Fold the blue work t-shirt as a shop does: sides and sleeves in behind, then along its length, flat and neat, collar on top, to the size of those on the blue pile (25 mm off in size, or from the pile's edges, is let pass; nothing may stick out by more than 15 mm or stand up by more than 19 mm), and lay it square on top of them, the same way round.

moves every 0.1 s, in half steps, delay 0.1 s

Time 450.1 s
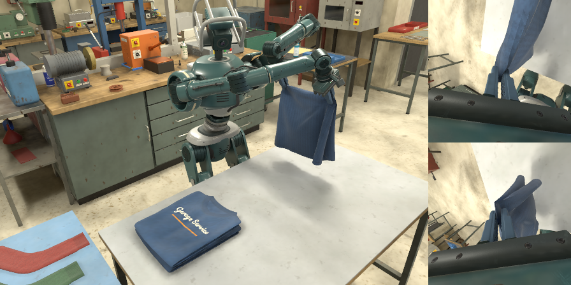C529 R610637567538588528430547446008e516604549 L573637616537588528430547446007e603575655

B499465500
B498463500
B498463500
B499462500
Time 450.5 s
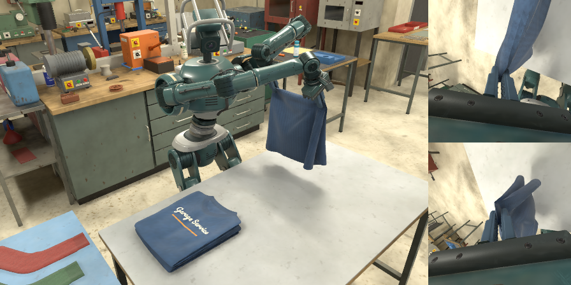C529 R597637558538588528430547446008e503604540 L560636607537588528430547446007e590575646

B499461500
B498461500
B498461500
B499460500
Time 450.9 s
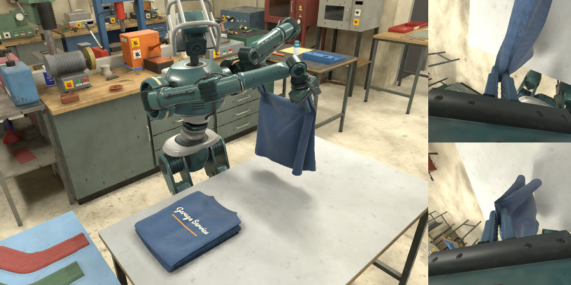C529 R583637548538588528430547446008e489604531 L546636597537588528430547446007e576575636

R500500500 B499459500
B498460500
B498461500
B499461500
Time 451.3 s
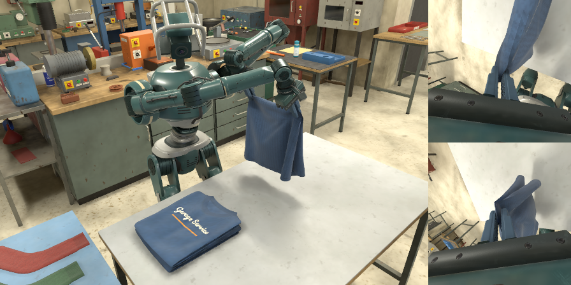C529 R568637538538588528430547446008e475604520 L531636587537588528430547446007e561575626

B499462500
B498462500
B498463500
B499463500
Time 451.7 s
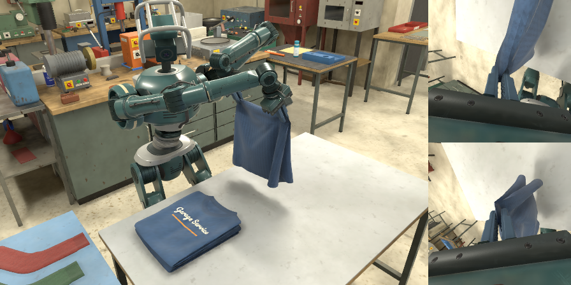C529 R555637528538588528430547446008e461604511 L517636577537588528430547446007e548575616

B499465500
B499466500
B499468500
B499469500
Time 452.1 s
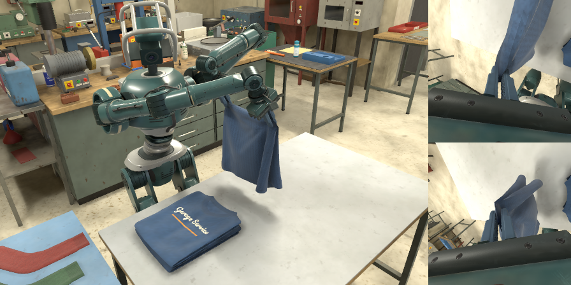C529 R543637520538588528430547446008e449604502 L505636569537588528430547446007e536575608

B499471500
B499472500
B499475500
B499477500
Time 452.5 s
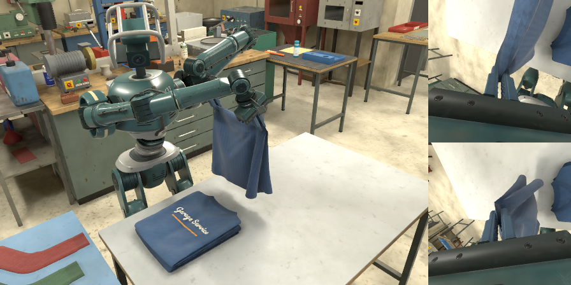C529 R533637512538588529430547446008e439604495 L495636561537588528430547446007e526575600

B499479500
B499480500
B499482500
B499485500
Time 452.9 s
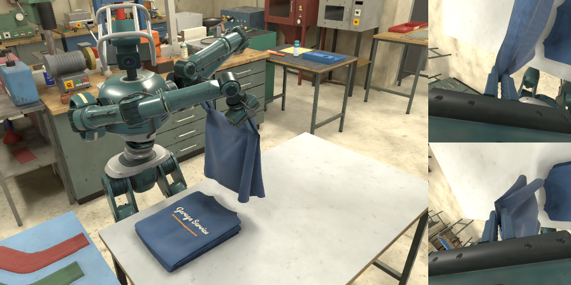C529 R525637507538588528430547446008e432604490 L488636557537588528430547446007e518575596

B500488500
B500490500
B500492501
B499495500
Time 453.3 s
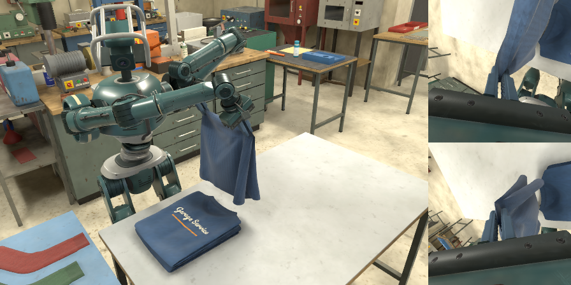C529 R522637505538588529430547446008e428604487 L484636554537588528430547446007e515575593

B500497500
hold
hold
hold
